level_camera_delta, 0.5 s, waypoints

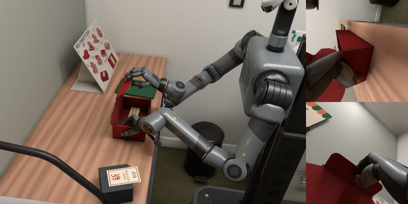R -65 695 1167, -93 35 8, -34 -94 4, 0, tips 16 43 121, 24 57 123, 6 56 125, -13 57 121. L -77 894 1054, -77 63 5, -14 -9 -99, 3, tips 16 -34 123, 24 -55 124, 6 -54 125, -13 -52 121. Base. Camera 931, 3 56 82, 100 -6 0

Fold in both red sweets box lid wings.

R503540499502500516500t500498500i500502500m500501500r500500500 L500500500500500500497t505463481i498520490m500512494r501507497 B500500500
